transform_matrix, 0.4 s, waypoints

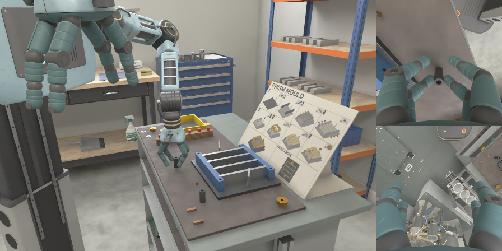R 429 -195 456, 0 0 -100, 0 100 0, 112, tips 19 -66 131, 19 66 131, -19 66 131, -19 -66 131. L 237 320 47, 0 0 -100, -96 -27 0, 29, tips 19 23 132, 19 -22 131, -19 -16 131, -19 14 130. Base. Camera 709 -457 539, -44 82 -37, 89 46 -3
right matrix: -1.000 0.002 0.002 0.429 0.002 1.000 -0.001 -0.195 -0.002 -0.001 -1.000 0.456; gripper: 0.112; thumb: 0.019 -0.066 0.131; index: 0.019 0.066 0.131; middle: -0.019 0.066 0.131; ring: -0.019 -0.066 0.131
left matrix: 0.273 -0.962 0.001 0.237 -0.962 -0.273 0.003 0.320 -0.003 -0.002 -1.000 0.047; gripper: 0.029; thumb: 0.019 0.023 0.132; index: 0.019 -0.022 0.131; middle: -0.019 -0.016 0.131; ring: -0.019 0.014 0.130
base: 0.000 0.000 0.000

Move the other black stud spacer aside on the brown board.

left matrix: 0.398 -0.917 0.002 0.248 -0.917 -0.398 0.002 0.323 -0.001 -0.003 -1.000 0.086; gripper: 0.071; thumb: 0.019 0.044 0.131; index: 0.019 -0.044 0.131; middle: -0.019 -0.043 0.131; ring: -0.019 0.043 0.130
